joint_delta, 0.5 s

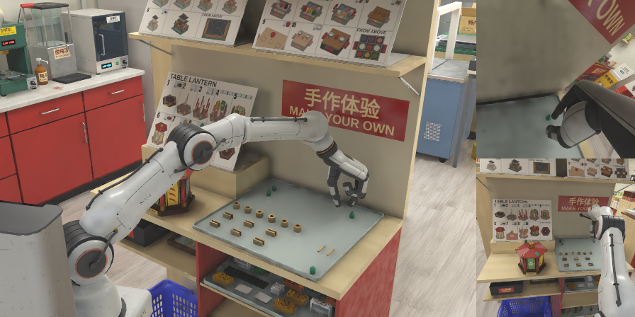R joints 41 52 49 -39 59 25, 659 -581 67, -2 2 -100, 32 -95 -3, 6, tips 21 47 177, 22 86 178, 9 62 105, -14 57 94, -30 56 85. Torso joints 453. Base. Camera -814 -572 831, 90 21 -39, 22 -97 0

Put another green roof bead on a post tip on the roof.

R516564411520507460501t500500500i500500500m500500500r500500500l500500500 B500500500
